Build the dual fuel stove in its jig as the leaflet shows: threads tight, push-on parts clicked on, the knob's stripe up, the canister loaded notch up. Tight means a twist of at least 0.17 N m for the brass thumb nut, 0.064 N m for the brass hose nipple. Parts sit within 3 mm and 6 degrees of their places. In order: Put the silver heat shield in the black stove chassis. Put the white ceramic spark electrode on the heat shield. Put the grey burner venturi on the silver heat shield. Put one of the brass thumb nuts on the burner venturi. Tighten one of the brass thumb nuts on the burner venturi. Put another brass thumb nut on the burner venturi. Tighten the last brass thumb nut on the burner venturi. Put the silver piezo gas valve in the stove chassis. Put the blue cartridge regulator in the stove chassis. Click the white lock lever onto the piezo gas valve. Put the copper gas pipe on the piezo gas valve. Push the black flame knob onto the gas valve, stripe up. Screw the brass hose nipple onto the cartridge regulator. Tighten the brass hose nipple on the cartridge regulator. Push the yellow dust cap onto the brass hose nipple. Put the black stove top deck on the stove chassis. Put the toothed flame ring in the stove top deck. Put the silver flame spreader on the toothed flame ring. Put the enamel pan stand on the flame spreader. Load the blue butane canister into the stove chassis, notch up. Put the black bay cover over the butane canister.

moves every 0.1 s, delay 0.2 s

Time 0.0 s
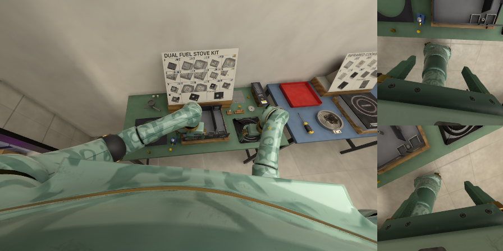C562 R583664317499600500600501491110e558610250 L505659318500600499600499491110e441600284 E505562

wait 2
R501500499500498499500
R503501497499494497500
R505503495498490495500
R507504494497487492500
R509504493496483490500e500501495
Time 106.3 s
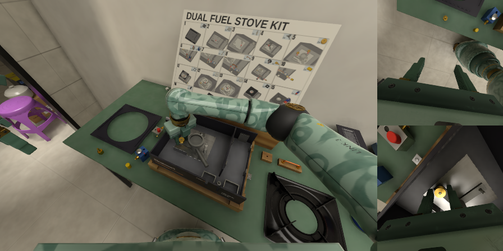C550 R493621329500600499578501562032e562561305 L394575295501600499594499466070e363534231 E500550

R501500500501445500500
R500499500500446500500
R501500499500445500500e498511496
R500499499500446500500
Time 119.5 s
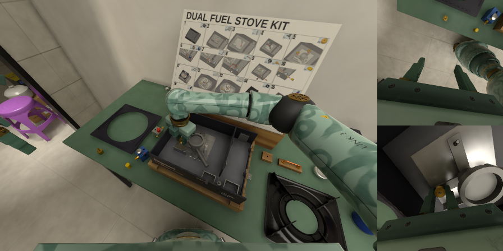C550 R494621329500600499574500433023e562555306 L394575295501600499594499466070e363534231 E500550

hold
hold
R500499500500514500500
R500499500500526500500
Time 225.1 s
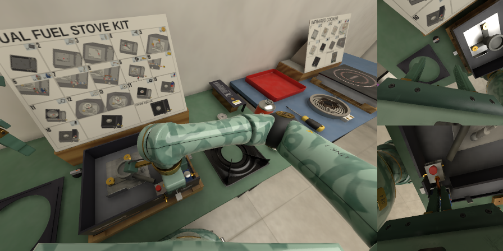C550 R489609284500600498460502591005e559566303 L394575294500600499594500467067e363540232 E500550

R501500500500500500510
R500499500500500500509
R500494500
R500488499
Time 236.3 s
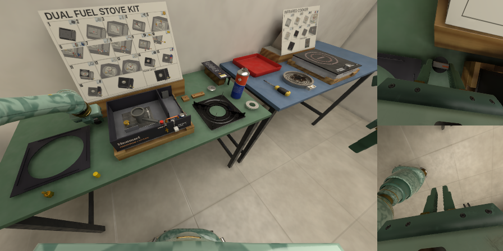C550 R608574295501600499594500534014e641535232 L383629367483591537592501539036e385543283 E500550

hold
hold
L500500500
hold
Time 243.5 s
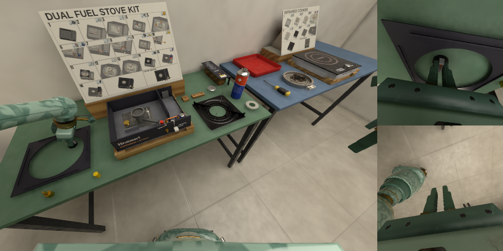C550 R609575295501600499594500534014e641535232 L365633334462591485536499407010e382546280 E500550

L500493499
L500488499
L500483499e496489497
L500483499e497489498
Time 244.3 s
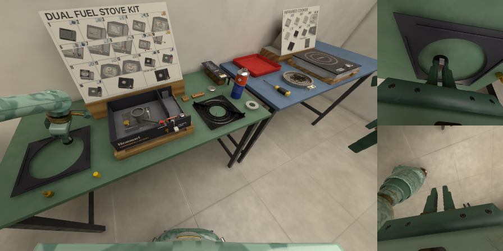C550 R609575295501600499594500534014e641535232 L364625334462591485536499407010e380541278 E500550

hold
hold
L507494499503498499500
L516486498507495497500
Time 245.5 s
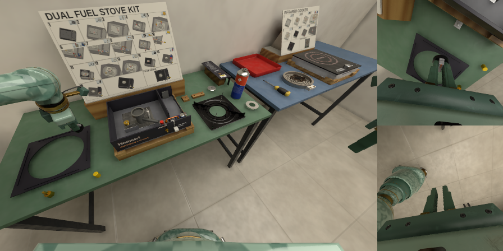C550 R609575295501600499594500534014e641535232 L394599332477596514565526429010e371531264 E500550

L563487496520484491500
L565493496520484490500
L567498495520484490500
L567500495521484491500
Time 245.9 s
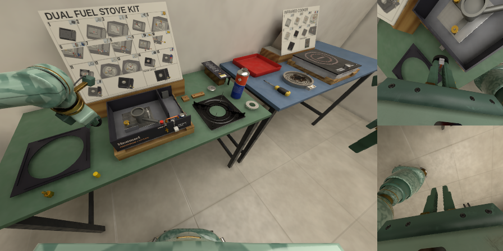C550 R609574295501600499594500534014e641535232 L423591330483590540585534459010e374526268 E500550

L566505495521484491500
L562512495520484491500
L559521495521484491500
L553526495520485491500e579516549
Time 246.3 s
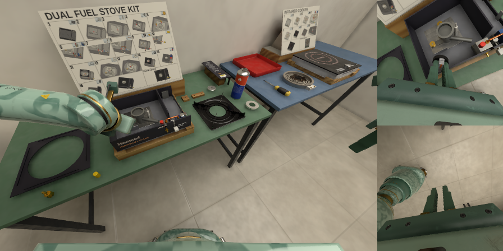C550 R609574295501600499594499534014e641535232 L446592329481579558594532487010e386524283 E500550

L537521496514489493500
L520513498508493495500
L511509498505496497500e518514507
L510508498505497498500e514518505
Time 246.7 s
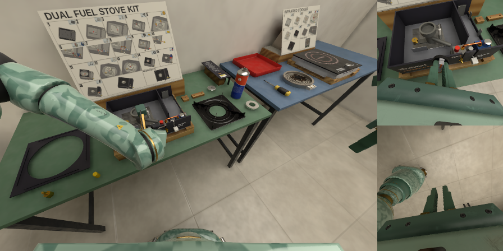C550 R608574295501600499594500534014e640535232 L466602327476565572597522513010e418530304 E500550

L511508499505496498500e513520504
L517508498505497497500e501548499
L514508498504497497500e484587484
L510509499505497498500e482602471
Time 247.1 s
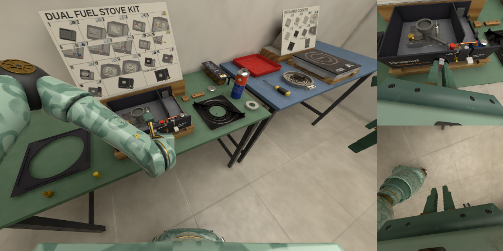C550 R608575295501600499594500534014e640535232 L470605327474561575597519518010e422536306 E500550

L507511502508495498500e496592463
L517519506514490496500e518579463
L523522508518487494500e533563466
L518518508516488495500e530539477
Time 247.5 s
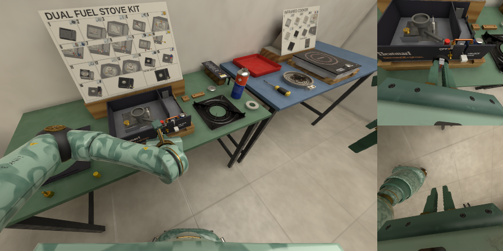C550 R609574295501600499594500534014e641535232 L476610327471557577596513526010e419572296 E500550

L509509507511493497500e517516490
L503503504506497498500
hold
L500500500
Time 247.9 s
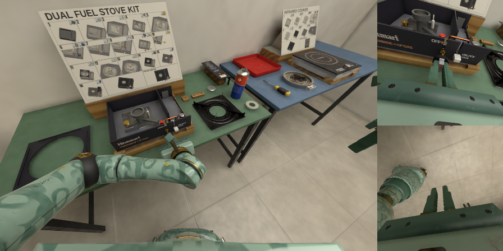C550 R609575295501600499594500534014e641535232 L482616331462543582591500542010e430591286 E500550

hold
hold
L499499502
L498499504
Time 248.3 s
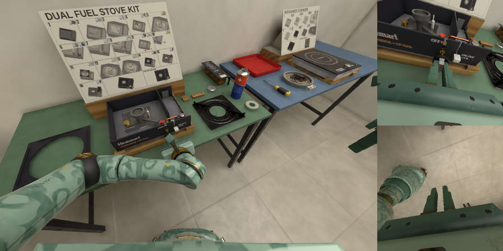C550 R608575295501600499594500534014e641535232 L482616331462542582591499542010e430591286 E500550

L496500507499501500500e495494504
L495500510e493492506
L494500512500501500500e493490507
L495500512500501500500e494490507
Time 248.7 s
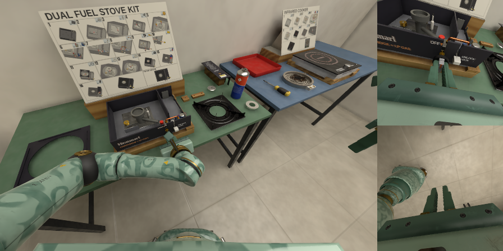C550 R608575295501600499594500534014e641535232 L481616333463543582591500541010e429589287 E500550

L495499511e495493505
L495499509e496496503
L496499507e496498501
L495500509e496497501
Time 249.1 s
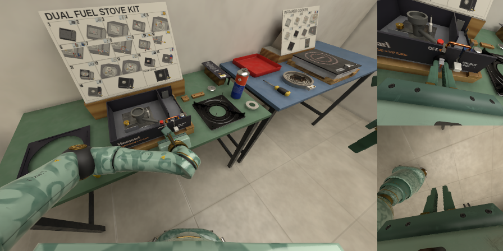C550 R608575295501600499594500534014e640535232 L479616338464543583592500540010e427585290 E500550

L494501509e497498500
L494501509e497499500
hold
hold
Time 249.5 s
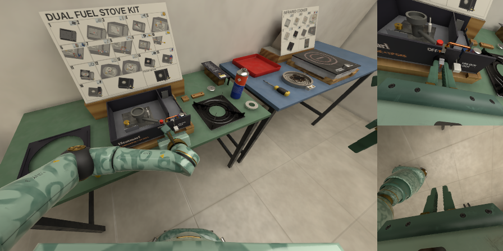C550 R608575295501600500594500534014e640535232 L479616339464544583592500540010e426586290 E500550

hold
L496501504
L498501500e500506494
L499501497e501509492
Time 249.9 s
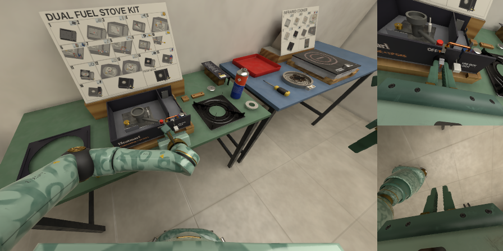C550 R608575295501600500594500534014e640535232 L479616339464544582592500540010e426587289 E500550

L500501496e501508493
Le501506495
L500500496
hold
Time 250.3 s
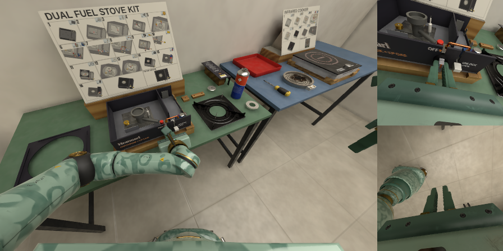C550 R608575295501600499594500534014e640535231 L479616338464542583592499540010e427589286 E500550

hold
L500500497499500500510
hold
hold
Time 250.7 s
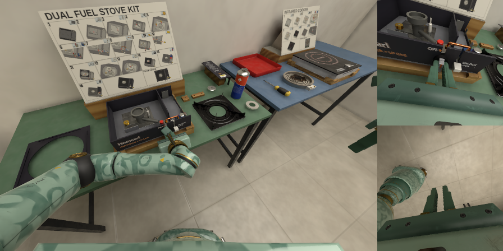C550 R608575295501600499594500534014e641535231 L479616338464543583592500540011e427590286 E500550

L502500496
L504500492
L507500485e507516485
L509499480e510523478
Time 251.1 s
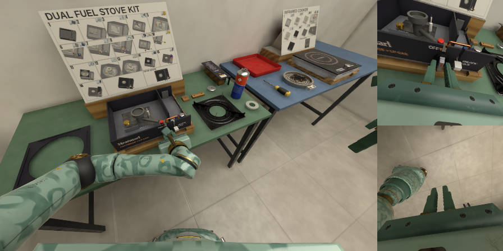C550 R609575295501600499594500534014e641535232 L480617336464543583592500540020e427590285 E500550

L509500479e511522477
L507500483e509516482
L504500489
hold
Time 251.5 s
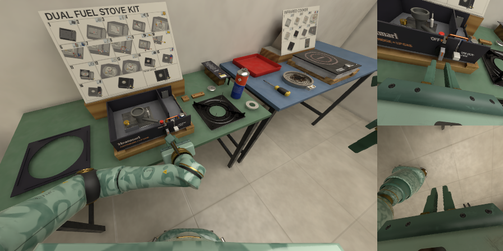C550 R608575295501600499594500534014e641535232 L483616329464544582592500540020e431598278 E500550

hold
L500499499
L497497495497502500500
L492495490492505500500
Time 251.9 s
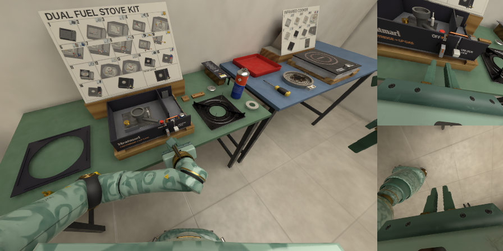C550 R608575295501600499594500534014e641535232 L484617327464543583592500540020e432601275 E500550

L479490489486508500500
L465485491481510499500
L452481497479512499500
L445478502479512500500e440473499
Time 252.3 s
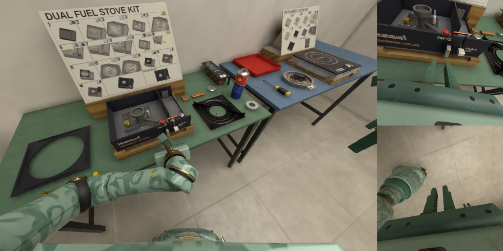C550 R608575295501600499594500534014e640535232 L478613323471555578595505532020e426601273 E500550

L442476504479512500500e438463500
L441475504479512500500e438456496
L441475503479511499500
L440474503479511499500
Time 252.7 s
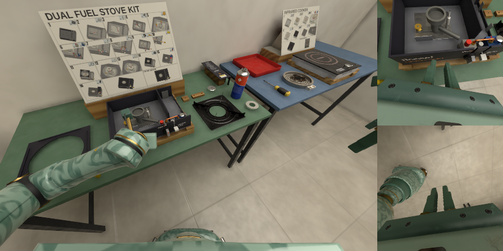C550 R609575295501600499594500534014e641535232 L456604324484577562599511512020e402590272 E500550

L440474503479511499500
L441473503479512499500e468460484
L440472503479512499500e476464487
L441473502479511500500e484467493
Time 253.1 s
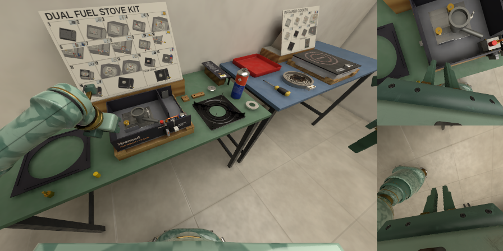C550 R609575295501600499594500534014e641535232 L431594325494592539599510492020e381571266 E500550

L443474502480511500500e490468500
L447476502482510500500e493469503
L460482501486508500500e495474503
L472487500491505500500e497481502
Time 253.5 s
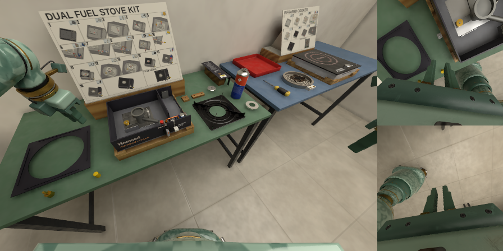C550 R609575295501600500594500534014e641535232 L407583326500599511596503472020e373557262 E500550

L486493500495502501500e499489502
hold
L500500500
hold
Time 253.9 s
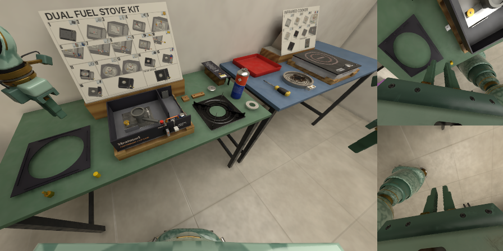C550 R609575295501600500594500534014e641535232 L397578327500600499594499466020e372548263 E500550

hold
hold
B501498502
B504492507
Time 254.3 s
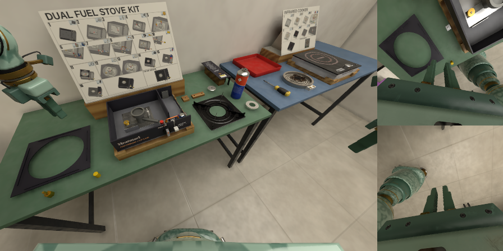C550 R609575295501600499594500534014e641535232 L397579326500600499594500466020e372548264 E500550

B508483514
B513474521
L502499501500500500500 B518465528
B523458535
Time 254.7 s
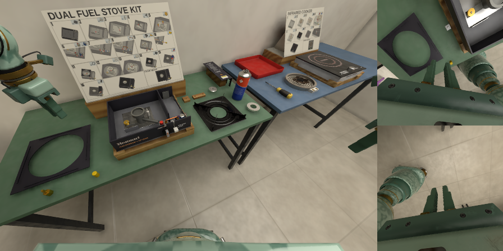C550 R609575295501600500594499534014e640535230 L397579327500600499594500466020e371548264 E500550

B526453540
B529447544
B531445546
B533442549
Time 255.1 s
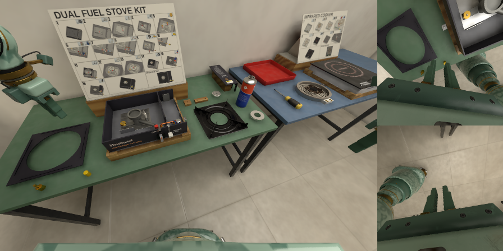C550 R609575295501600499594499534014e638535228 L397579327500600499594500466020e370548264 E500550

B532443548
B532442548
B530446545
B527450541
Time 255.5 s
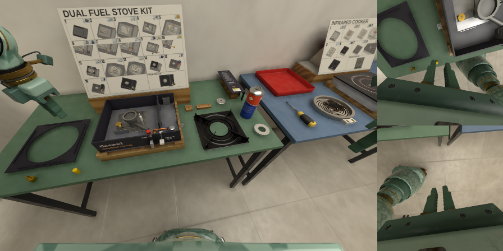C550 R609575295501600499594500534014e638535228 L397579327500600499594500466020e370548264 E500550

B524456536
B520463531
B516471525
B511480517
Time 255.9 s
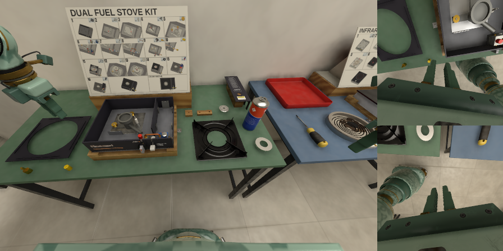C550 R608575295501600499594500534014e640535232 L397579327500600499594500466020e372548264 E500550

B506488509
hold
hold
hold
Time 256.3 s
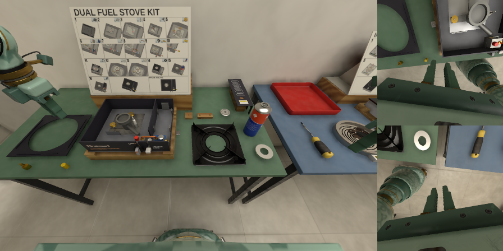C550 R608575295501600499594500534014e640535231 L397579326500600499594500466020e371548263 E500550

hold
hold
hold
hold
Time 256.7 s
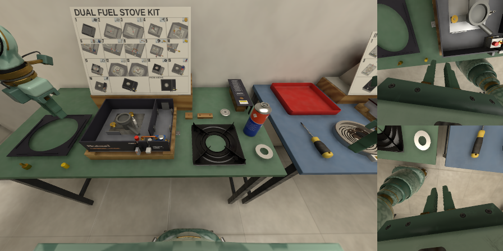C550 R608575295501600499594500534014e641535232 L397579327500600499594500466020e372548264 E500550

hold
hold
R498500507500498500540
R496501517500495500540
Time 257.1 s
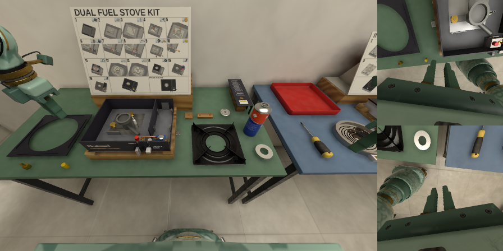C550 R609575295501600499594500534014e641535232 L397579327500600499594500466020e372548264 E500550

R492502531500491500540
R489503542500488500538
R487504551500485500500
R485505555500482500500
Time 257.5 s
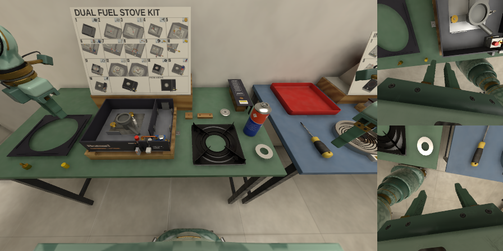C550 R606575304500600499590500543083e640536239 L397579327500600499594500466020e372548264 E500550

R483505557501481500500
R482505556501480500500
R480505555501476500500
R477506552501474500500
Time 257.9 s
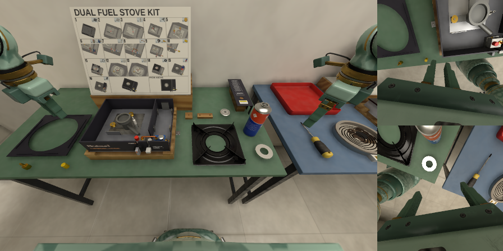C550 R600578327500600498577501564092e634540262 L397579327500600499594500466020e372548264 E500550

R475508544501472500500
R474508536502470500500
R475508525502470500500
R477507516501473500500
